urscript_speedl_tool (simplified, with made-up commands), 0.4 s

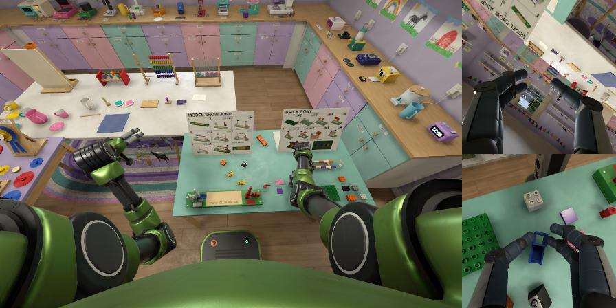R 390 891 329, -31 79 -53, -94 -17 30, 19, tips 0 -15 145, 12 26 146, -12 18 148. L -419 529 423, 17 44 88, -83 55 -12, 36, tips 0 27 146, 12 -26 147, -12 -26 146. Base. Head -2 58. Camera 1694, 0 85 53, 100 0 0

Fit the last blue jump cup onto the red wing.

right: speedl(in_tool([0.013, 0.003, -0.017, 0.00, 0.00, 0.00]), a=5)
right: rq_move(246)
right: set_thumb([0.000, 0.000, 0.000])
right: set_index([0.000, 0.000, 0.000])
right: set_middle([0.000, 0.000, 0.000])
left: speedl(in_tool([0.000, 0.000, 0.000, 0.00, 0.00, 0.00]), a=5)
left: rq_move(181)
left: set_thumb([0.000, 0.000, 0.000])
left: set_index([0.000, 0.000, 0.000])
left: set_middle([0.000, 0.000, 0.000])
set_base([0.000, 0.000, 0.000])
set_head([0.00, 0.00])
